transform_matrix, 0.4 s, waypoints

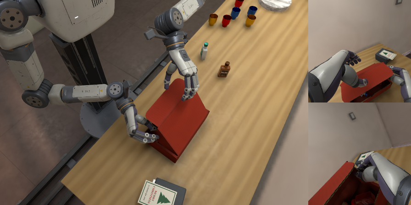R 537 -125 137, 90 33 -29, 37 -92 11, 0, tips 16 41 125, 20 54 126, 4 53 125, -12 49 121, -28 50 109. L 517 1 255, 14 -45 -88, -98 6 -19, 64, tips 15 -7 125, 21 -86 125, 4 -86 125, -13 -86 122, -27 -89 109. Base. Camera 705 -334 823, -33 39 -86, 76 65 0
right matrix: 0.230 0.369 0.900 0.537 0.201 -0.923 0.328 -0.125 0.952 0.105 -0.286 0.137; gripper: 0.000; thumb: 0.016 0.041 0.125; index: 0.020 0.054 0.126; middle: 0.004 0.053 0.125; ring: -0.012 0.049 0.121; little: -0.028 0.050 0.109
left matrix: -0.140 -0.980 0.138 0.517 -0.888 0.063 -0.455 0.001 0.437 -0.187 -0.880 0.255; gripper: 0.064; thumb: 0.015 -0.007 0.125; index: 0.021 -0.086 0.125; middle: 0.004 -0.086 0.125; ring: -0.013 -0.086 0.122; little: -0.027 -0.089 0.109
base: 0.000 0.000 0.000

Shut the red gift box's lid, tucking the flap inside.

right matrix: 0.236 0.373 0.897 0.537 0.204 -0.922 0.330 -0.126 0.950 0.105 -0.293 0.134; thumb: 0.012 0.064 0.115; index: 0.020 0.037 0.119; middle: 0.004 0.050 0.124; ring: -0.012 0.048 0.120; little: -0.028 0.049 0.109
left matrix: -0.228 -0.972 0.061 0.528 -0.898 0.185 -0.399 -0.026 0.377 -0.145 -0.915 0.214; ring: -0.013 -0.087 0.122; little: -0.027 -0.089 0.110
